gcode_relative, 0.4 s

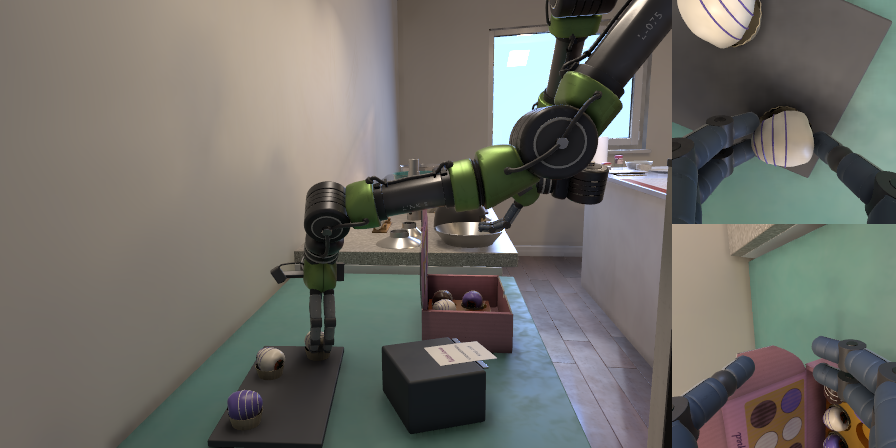R 309 -196 196, 78 -25 -57, -58 4 -81, 44, tips 0 -31 146, 12 29 147, -12 30 147. L 653 123 42, 6 12 -99, 23 -97 -11, 39, tips 0 28 146, 12 -27 147, -12 -28 147. Base. Camera 567 939 394, 6 -98 -18, -100 -5 -4

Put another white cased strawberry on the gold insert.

T1 G91 G1 X0.0 Y0.0 Z0.0 A0.0 B0.0 C0.0 S43.9
T2 G91 G1 X0.0 Y0.3 Z0.6 A0.0 B0.0 C0.0 S20.9
T2 M100 (thumb) 0.0 -7.3 -2.7
T2 M100 (index) 0.0 6.0 -1.5
T2 M100 (middle) 0.0 5.3 -1.6
